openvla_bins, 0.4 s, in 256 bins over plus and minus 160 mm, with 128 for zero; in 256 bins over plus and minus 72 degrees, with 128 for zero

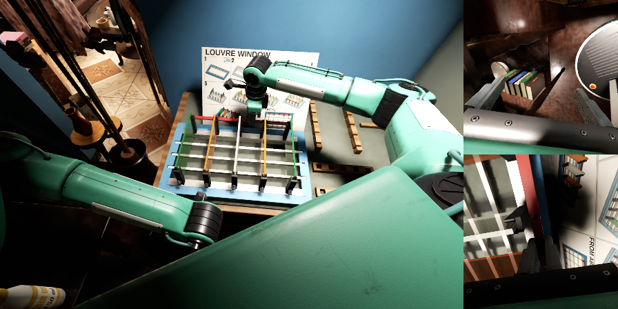R 76 -127 817, -1 56 83, 9 -82 56, 13. L -158 248 584, -48 52 70, 82 54 16, 110. Base. Head -24 56. Camera 713, 0 -56 -83

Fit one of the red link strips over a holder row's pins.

127 133 130 128 128 128 0 128 128 128 128 128 128 255 128 128 128 128 128
